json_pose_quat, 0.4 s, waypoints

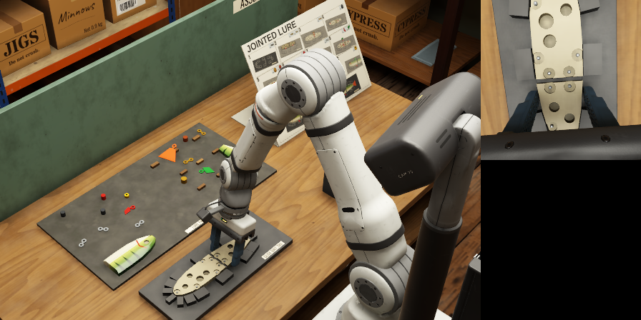R 451 41 35, -1 21 -98, 100 1 -1, 57. Base. Camera -351 843 1312, 52 -55 -66, -73 -69 0
{"arm": {"position": [0.451, 0.041, 0.035], "rotation": [0.077, -0.701, -0.705, -0.073], "gripper": 0.057}, "base": [0.000, 0.000, 0.000]}

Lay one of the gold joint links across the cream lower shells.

{"arm": {"position": [0.453, 0.039, 0.049], "rotation": [0.076, -0.697, -0.709, -0.068], "gripper": 0.029}}
